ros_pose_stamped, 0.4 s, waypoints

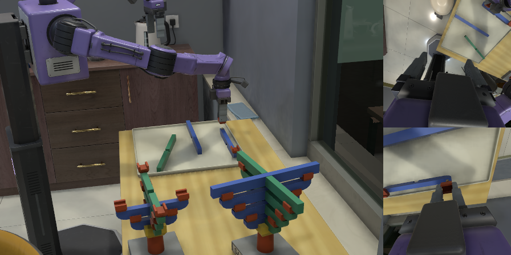R 604 -236 81, -1 0 -100, 26 97 0, 26. L 421 -53 402, 0 0 -100, 0 -100 0, 94. Base. Camera -189 -1789 772, 36 85 -39, 91 -41 -4
right_pose: {position: {x: 0.6041, y: -0.2362, z: 0.0813}, orientation: {x: -0.130, y: -0.992, z: 0.000, w: 0.004}}
right_gripper: {position: 0.0257}
left_pose: {position: {x: 0.4211, y: -0.0534, z: 0.4019}, orientation: {x: 1.000, y: 0.001, z: 0.000, w: 0.000}}
left_gripper: {position: 0.0940}
base: {forward: 0.0000, left: 0.0000, turn_left: 0.000}

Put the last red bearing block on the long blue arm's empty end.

right_pose: {position: {x: 0.6044, y: -0.2353, z: 0.0790}, orientation: {x: -0.129, y: -0.992, z: 0.000, w: 0.003}}
right_gripper: {position: 0.0000}
left_pose: {position: {x: 0.4209, y: -0.0538, z: 0.4021}, orientation: {x: 1.000, y: 0.001, z: 0.000, w: 0.000}}
